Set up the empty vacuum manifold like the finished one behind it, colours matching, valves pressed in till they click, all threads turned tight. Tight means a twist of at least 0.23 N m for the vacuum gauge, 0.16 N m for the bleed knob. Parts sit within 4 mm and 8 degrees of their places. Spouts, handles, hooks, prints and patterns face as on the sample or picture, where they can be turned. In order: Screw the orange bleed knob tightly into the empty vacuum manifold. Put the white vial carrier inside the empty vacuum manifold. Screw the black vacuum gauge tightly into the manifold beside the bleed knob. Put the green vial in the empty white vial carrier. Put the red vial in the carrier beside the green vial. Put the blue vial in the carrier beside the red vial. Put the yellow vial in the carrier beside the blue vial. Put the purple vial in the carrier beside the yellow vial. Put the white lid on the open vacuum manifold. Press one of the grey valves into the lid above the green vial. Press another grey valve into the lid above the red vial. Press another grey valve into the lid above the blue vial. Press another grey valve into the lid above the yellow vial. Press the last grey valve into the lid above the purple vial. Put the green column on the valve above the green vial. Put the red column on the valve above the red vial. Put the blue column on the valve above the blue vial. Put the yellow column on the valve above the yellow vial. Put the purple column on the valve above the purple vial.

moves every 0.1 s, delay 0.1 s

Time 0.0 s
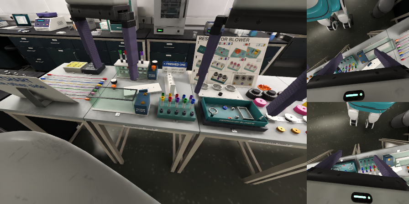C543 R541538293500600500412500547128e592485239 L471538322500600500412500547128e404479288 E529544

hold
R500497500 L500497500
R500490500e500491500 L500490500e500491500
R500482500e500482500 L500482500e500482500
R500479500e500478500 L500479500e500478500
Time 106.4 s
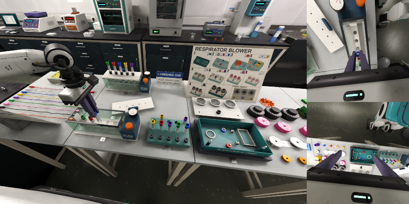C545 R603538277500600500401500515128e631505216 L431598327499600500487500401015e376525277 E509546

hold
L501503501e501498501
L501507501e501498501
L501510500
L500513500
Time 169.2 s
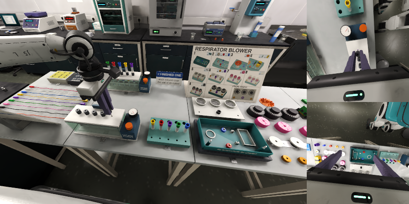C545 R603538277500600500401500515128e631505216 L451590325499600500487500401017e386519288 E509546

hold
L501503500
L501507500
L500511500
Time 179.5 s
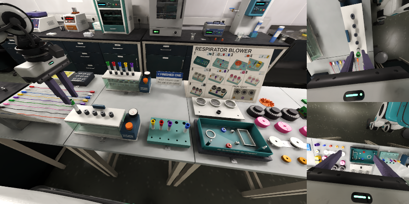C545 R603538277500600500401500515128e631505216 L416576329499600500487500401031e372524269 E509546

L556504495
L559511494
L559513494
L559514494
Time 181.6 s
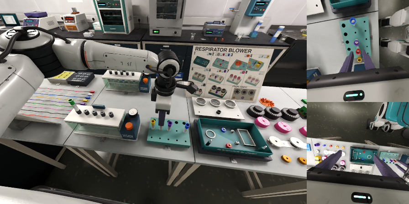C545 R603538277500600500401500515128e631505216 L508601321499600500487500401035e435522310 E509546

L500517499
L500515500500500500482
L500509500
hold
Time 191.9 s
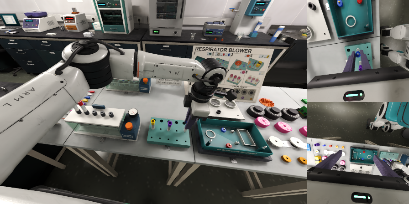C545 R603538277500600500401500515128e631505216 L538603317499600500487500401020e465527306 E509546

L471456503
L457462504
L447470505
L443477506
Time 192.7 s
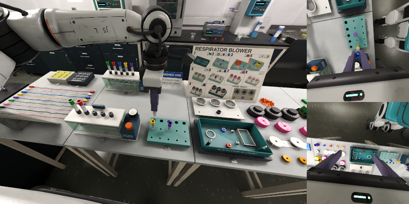C545 R603538277500600500401500515128e631505216 L497577321500600501487501401020e427513307 E509546

L438495506
L438496506
L438496506
L438496506
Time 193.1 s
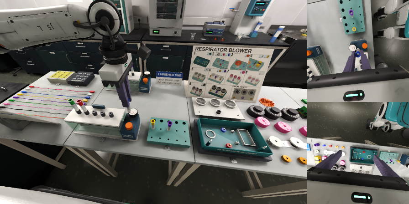C545 R603538277500600500401500515128e631505216 L470575323500600500487500401020e403514299 E509546

L439497507
L439498507
L442500506e469508470
L450503505
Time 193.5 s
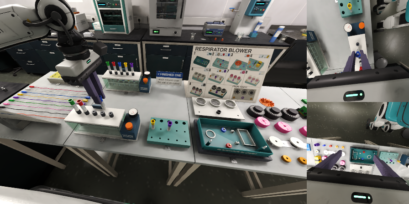C545 R603538277500600500401500515128e631505216 L443574326500600500487500401020e384519285 E509546

L468508503
L486512501
L497509501
hold
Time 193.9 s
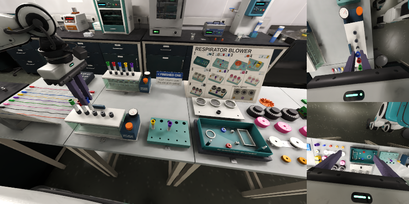C545 R603538277500600500401500515128e631505216 L431578327499600500487500401020e377523277 E509546

hold
hold
L501501500
L501503500
L501506500
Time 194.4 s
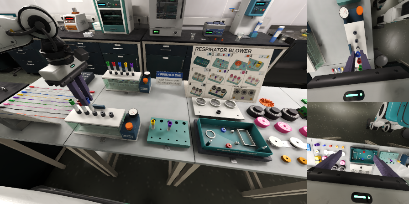C545 R603538277500600500401500515128e631505216 L432578327499600500487500401020e377523277 E509546

L500507500
L500509500
L500511499
L500511499
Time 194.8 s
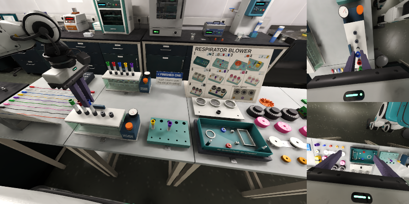C545 R603538277500600500401500515128e631505216 L432581327499600501487500401020e377524278 E509546

L500511500
L500509500
hold
hold
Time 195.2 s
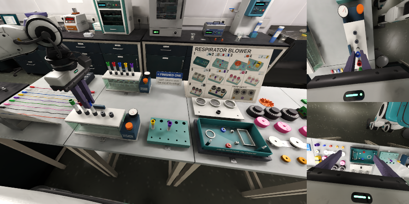C545 R603538277500600500401500515128e631505216 L432582327499600501487501401020e376525278 E509546

L500504500
L500500499499500500511
hold
hold
hold
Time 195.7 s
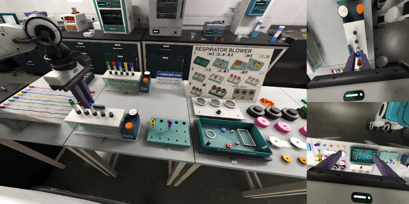C545 R603538277500600500401500515128e631505216 L432582327499600500487500401020e377524277 E509546

L500500500
hold
L500498500
L500492500
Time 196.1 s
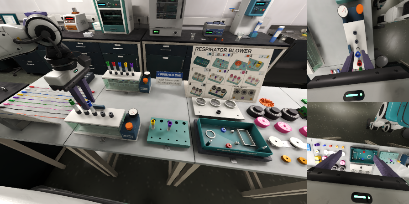C545 R603538277500600500401500515128e631505216 L432582327499600500487500401031e377525277 E509546

L502486500500500499504
L514483499
L529484498
L544496497e523487524
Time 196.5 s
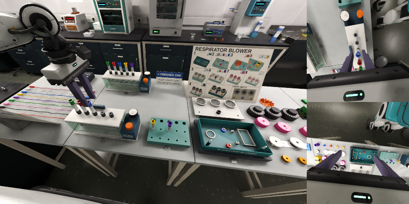C545 R603538277500600500401500515128e631505216 L436576327500600500487500401035e378523279 E509546

L553510496
L556517495
L556520495
L556520495
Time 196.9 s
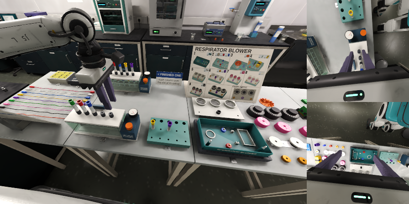C545 R603538277500600500401500515128e631505216 L459580325499600500487500401035e390519291 E509546

L556521495e542501526
L555522495e545500523
L553523496
L549523496
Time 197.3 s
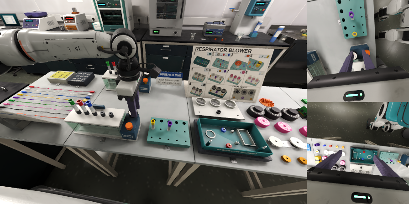C545 R603538277500600500401500515128e631505216 L483590323499600500487499401035e409519303 E509546

L542524496
L526520498501500500500
L511515500
L503509500
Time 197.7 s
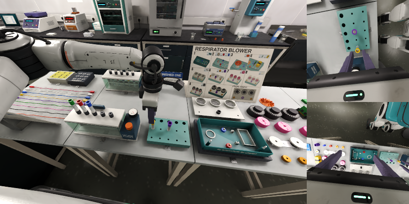C545 R603538277500600500401500515128e631505216 L498599322499600500487500401035e425523309 E509546

hold
hold
hold
L499507501
L499514501
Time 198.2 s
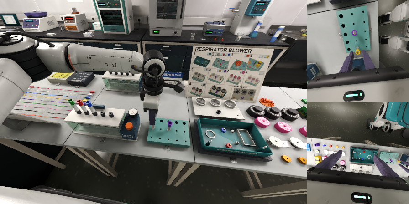C545 R603538277500600500401500515128e631505216 L499601322499600500487500401035e426524309 E509546

L499517500
L500515500500500500482
L500509500
hold
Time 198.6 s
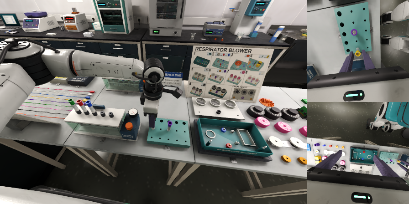C545 R603538277500600500401500515128e631505216 L499607322499600500487500401035e426528309 E509546

L500501500
L500499500
L500493500
L500484500500500500495
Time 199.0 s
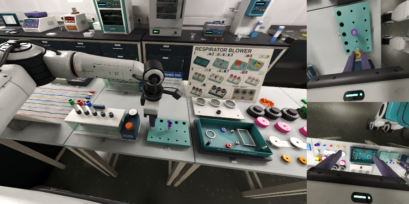C545 R603538277500600500401500515128e631505216 L499608322499600500487500401020e426528310 E509546

L498470500
L494456501
L483451501
L472452502
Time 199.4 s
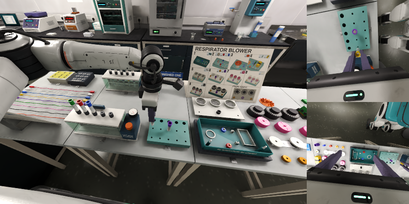C545 R603538277500600500401500515128e631505216 L497595322499600501487501401020e424522308 E509546

L460460503e465482485
L451470504e459488482
L446480505e455497479
L443488505e454503476
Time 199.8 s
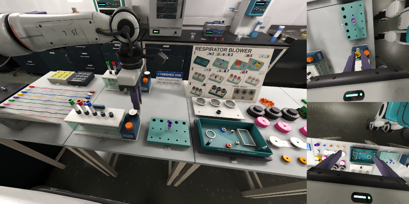C545 R603538277500600500401500515128e631505216 L481577323500600501487501401020e409515302 E509546

L441493505e457506474
L441496504e460508472
L445501504e465511473
L453505504e472510476
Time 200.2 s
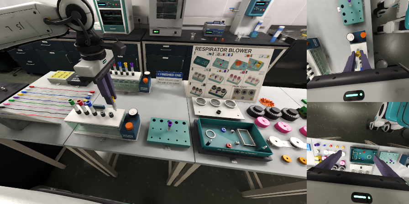C545 R603538277500600500401500515128e631505216 L455573325500600500487500401020e390517290 E509546

L471509503
L488512501
L497509500
L500503500500500500500
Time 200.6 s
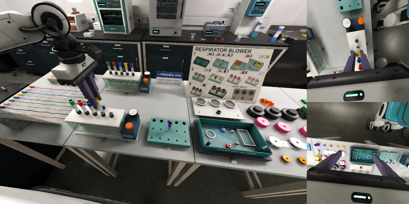C545 R603538277500600500401500515128e631505216 L441577326499600500487500401020e381521283 E509546

hold
hold
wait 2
L501500500
hold
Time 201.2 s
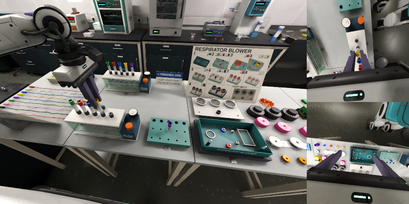C545 R603538277500600500401500515128e631505216 L441578326499600500487500401020e381522283 E509546

hold
hold
L499502500
L499504501
L499505501
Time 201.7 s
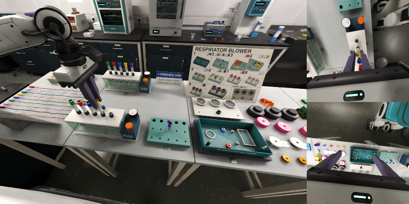C545 R603538277500600500401500515128e631505216 L441578326499600500487500401020e381522283 E509546

L500507500
L500509499
L500511499
L499513499
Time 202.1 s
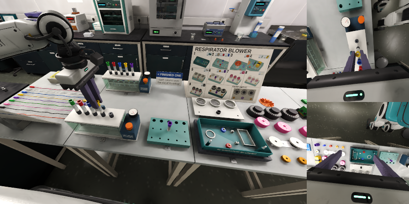C545 R603538277500600500401500515128e631505216 L441581326499600501487501401020e381523283 E509546

L499513500
L500510500
hold
hold
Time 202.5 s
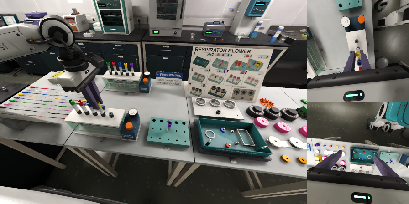C545 R603538277500600500401500515128e631505217 L441582326499600501487501401020e380523283 E509546

L499506500
L499503500499500500511
L499502500
hold
hold
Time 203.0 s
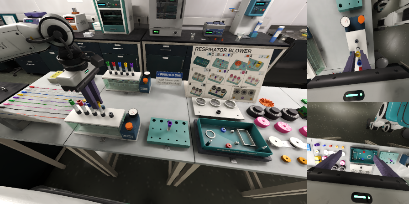C545 R603538277500600500401500515128e631505216 L441582326499600500487500401020e381523283 E509546

hold
L500500500
L501498500
L501491500
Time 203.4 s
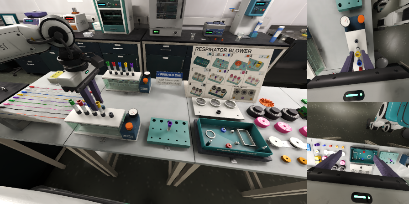C545 R603538277500600500401500515128e631505216 L441582326499600500487500401031e381523282 E509546

L503484500500500500504
L519483498
L537487496
L552498496e532488527
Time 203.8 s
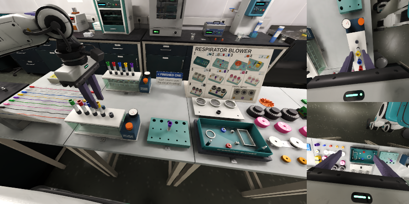C545 R603538277500600500401500515128e631505216 L445577326499600500487500401035e383521285 E509546

L560510495e538490529
L562517494e544495530
L562519494e547500528
L562520495e550502525
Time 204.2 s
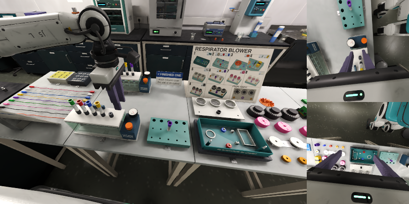C545 R603538277500600500401500515128e631505216 L469579323499600500487500401035e400517298 E509546

L562521495
L562522494
L561523494
L557523496
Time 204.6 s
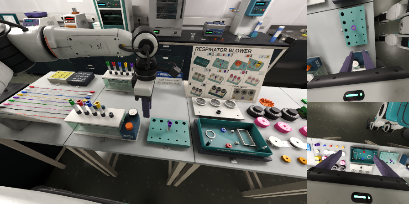C545 R603538277500600500401500515128e631505216 L497588321498600500487499401035e424519308 E509546

L550523496
L533522498
L515518499
L505510501
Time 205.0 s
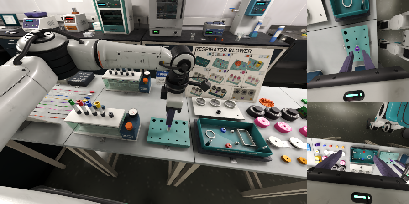C545 R603538277500600500401500515128e631505216 L517598319498600500487499401035e444524310 E509546

hold
hold
hold
hold
L499500500
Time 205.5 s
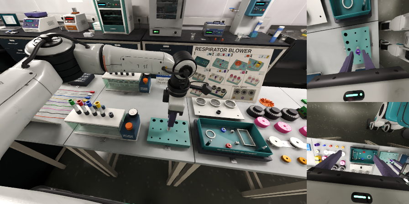C545 R603538277500600500401500515128e631505216 L519601319499600500487500401035e445526310 E509546

hold
L499500500
hold
hold
hold
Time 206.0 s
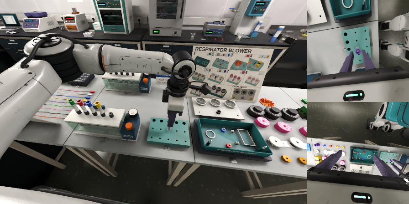C545 R603538277500600500401500515128e631505216 L518601319499600500487500401035e445526310 E509546

L500508500
L500515500
L501518500
L501516500500500500482
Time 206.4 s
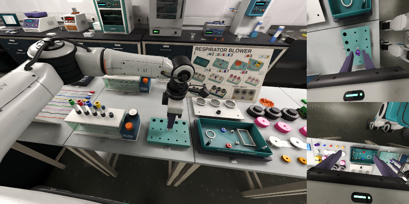C545 R603538277500600500401500515128e631505216 L518605319499600500487500401035e445527311 E509546

L500510500
hold
hold
hold
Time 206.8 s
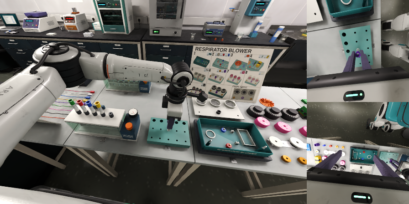C545 R603538277500600500401500515128e631505216 L518608319499600500487500401020e445530311 E509546

hold
L500499500500500500495
L500492500
L499483500
L492469500
L483458501500500500500e482476498
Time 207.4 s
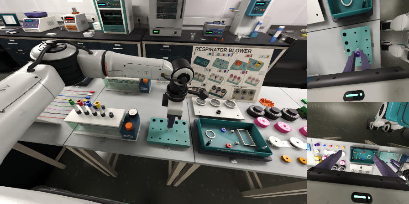C545 R603538277500600500401500515128e631505216 L518605319499600500487500401020e445528311 E509546

L469457503e468475496
L455463504e457480494
L446471504
L442477505
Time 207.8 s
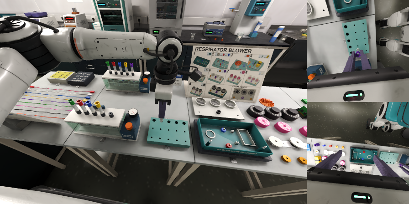C545 R603538277500600500401500515128e631505216 L505587321500600501487501401020e431518309 E509546

L441482505
L440486505
L439487505
L439488505
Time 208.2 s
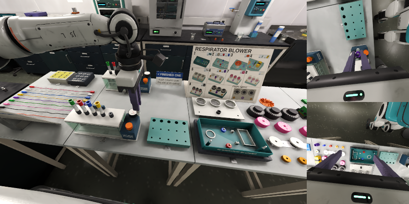C545 R603538277500600500401500515128e631505216 L480578322500600501487501401020e408516302 E509546

L442493505e458502472
L449498504
L467505503
L485510502
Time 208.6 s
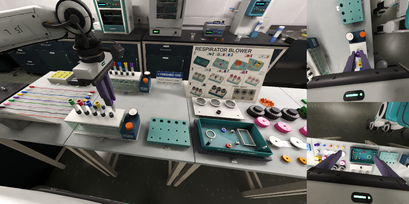C545 R603538277500600500401500515128e631505216 L455575324500600500487500401020e389518290 E509546

L496508500
hold
L500501500
hold
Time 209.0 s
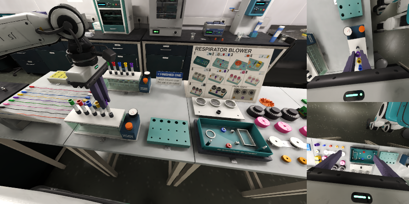C545 R603538277500600500401500515128e631505216 L451577324499600500487500401020e386520288 E509546

hold
hold
L501500500
hold
hold
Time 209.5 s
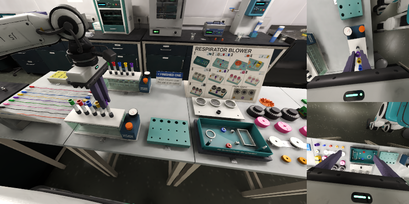C545 R603538277500600500401500515128e631505216 L451578325499600500487500401020e387520288 E509546

hold
L501501500
L501503501
L500506501
L500507500
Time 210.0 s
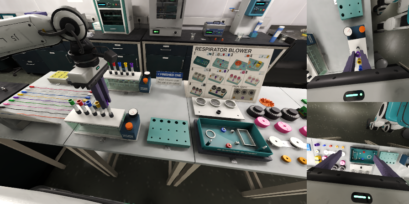C545 R603538277500600500401500515128e631505216 L451579325499600500487500401020e387520288 E509546

L500508499
L500510499
L500512500
L500512500
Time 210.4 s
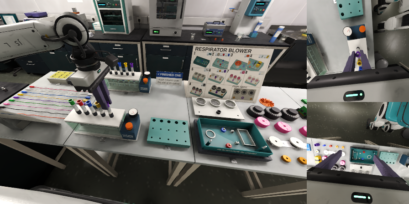C545 R603538277500600500401500515128e631505216 L451581325499600501487501401020e386521288 E509546

hold
L500508500
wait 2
L500504500
L500501500499500500511
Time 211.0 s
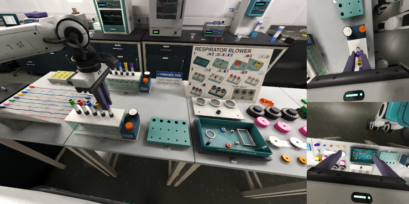C545 R603538277500600500401500515128e631505216 L451582325499600501487501401020e386522289 E509546

L500500500
hold
hold
L500499500500500500540
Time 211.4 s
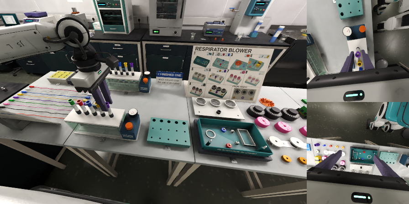C545 R603538277500600500401500515128e631505216 L451582325499600500487500401031e387522288 E509546

L500495500500500500540
L500488500500500500540
L500478500500500500540
L500469500500500500536
